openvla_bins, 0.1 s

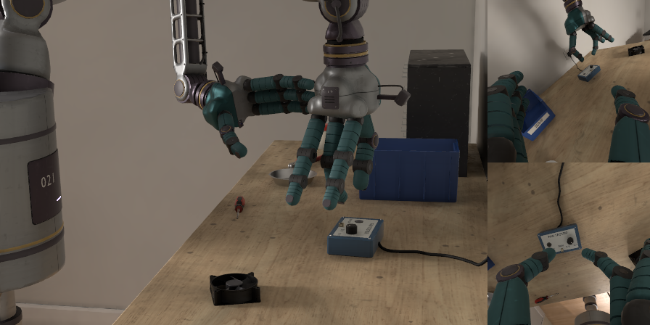R 207 41 1575, 7 96 25, -53 25 -81, 62, tips 0 -46 232, 37 165 206, 0 44 234, -37 165 206. L 74 -96 1927, 62 29 -73, -73 56 -39, 202, tips 0 120 232, 37 -117 234, 0 -117 234, -37 -117 234. Camera 542, -3 -97 -23

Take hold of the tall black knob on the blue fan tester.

128 132 129 127 131 132 78 128 128 128 128 128 128 128 128 128 128 128 128 128 128 128 128 128 128 255 128 128 128 128 128 128 128 128 128 128 128 128
